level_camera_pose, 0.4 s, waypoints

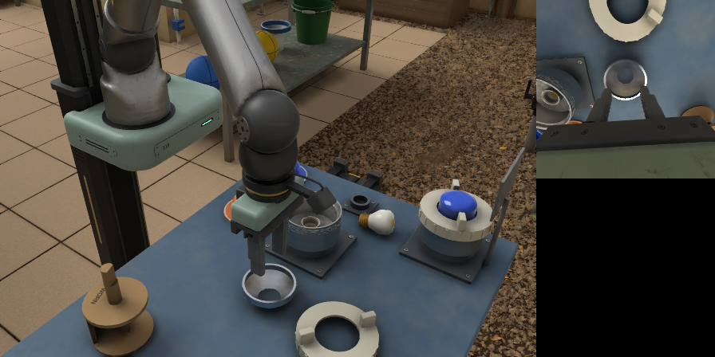R -2 518 556, 0 100 0, -58 0 -82, 44. Camera 606, 0 56 83, 100 1 0
R499630389500600500442500418044

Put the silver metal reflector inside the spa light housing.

R500638389
